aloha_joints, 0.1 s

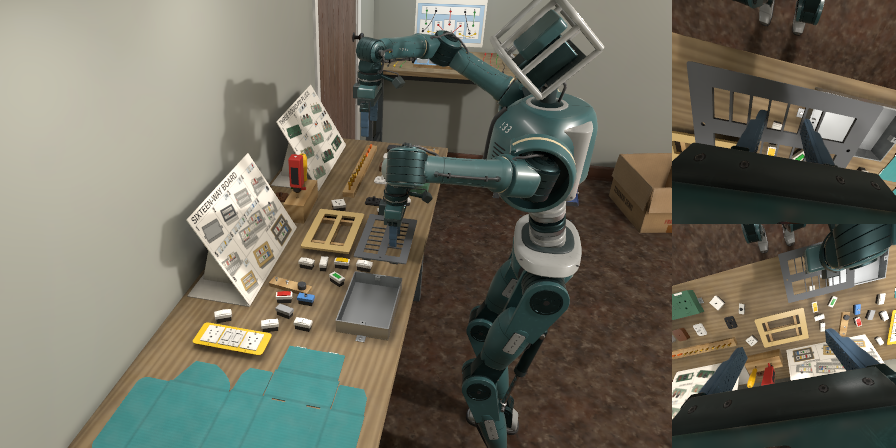R joints 119 12 -98 71 -63 98 -121, 490 -31 418, 0 0 -100, 0 100 0, 110. L joints 104 28 -123 113 -88 60 -99, 384 101 133, -1 -1 -100, 0 100 -1, 47. Torso joints 475. Base. Camera 177 1482 1047, 23 -82 -53, -97 -26 -2
[1.812, 0.485, -2.151, 1.977, -1.537, 1.055, -1.721, 0.43, 2.071, 0.210, -1.704, 1.233, -1.100, 1.710, -2.119, 1.00, 0.475, 0.000, 0.000, 0.000]

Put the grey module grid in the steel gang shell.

[1.832, 0.661, -2.199, 2.010, -1.563, 1.064, -1.858, 0.30, 2.073, 0.210, -1.704, 1.232, -1.100, 1.711, -2.119, 1.00, 0.474, 0.000, 0.000, 0.000]
